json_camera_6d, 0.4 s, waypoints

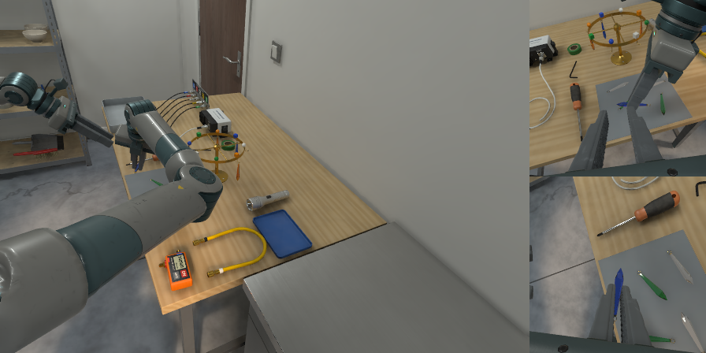R -428 -38 1081, -35 51 79, 93 26 24, 9. L -504 -119 1030, 61 45 65, 35 59 -73, 30. Base. Camera 726, 10 -81 -58
{"right": {"position": [-0.428, -0.038, 1.081], "rotation": [0.077, -0.819, 0.568, 0.935, 0.257, 0.245], "gripper": 0.009}, "left": {"position": [-0.504, -0.119, 1.030], "rotation": [0.710, -0.674, -0.203, 0.348, 0.587, -0.731], "gripper": 0.030}, "base": [0.000, 0.000, 0.000]}

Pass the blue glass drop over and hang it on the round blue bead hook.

{"right": {"position": [-0.418, -0.046, 1.072], "rotation": [0.322, -0.641, 0.697, 0.843, 0.529, 0.098], "gripper": 0.008}, "left": {"position": [-0.491, -0.105, 1.035], "rotation": [0.637, -0.675, -0.372, 0.271, 0.648, -0.712], "gripper": 0.030}, "base": [0.000, 0.000, 0.000]}
